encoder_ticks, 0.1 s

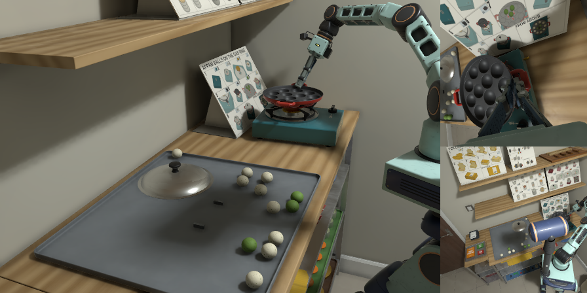R joints 42 62 50 47 -14 80 -40, 681 -138 165, 15 46 -87, 51 -80 -33, 4. Torso joints 355. Base. Camera -445 1084 595, 74 -55 -39, -60 -80 -2
2524,2755,2622,2583,1888,2956,1592,4,355,0,0,2048

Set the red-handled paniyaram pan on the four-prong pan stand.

2529,2766,2621,2587,1895,2953,1590,0,355,0,0,2048
